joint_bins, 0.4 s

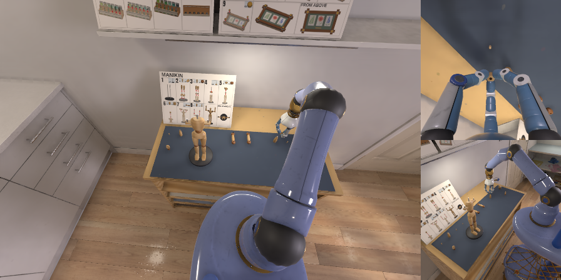R joints 19 57 -1 73 1 50 -132, 600 -192 61, 0 0 -100, -38 92 0, 10, tips 0 -13 147, 11 6 146, -13 7 147. Torso joints 577. Base. Camera 12 157 790, 57 5 -82, 9 -100 0

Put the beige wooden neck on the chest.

112 89 123 157 132 138 138 0 128 128 128 128 128 128 128 128 128 128 128 128 128
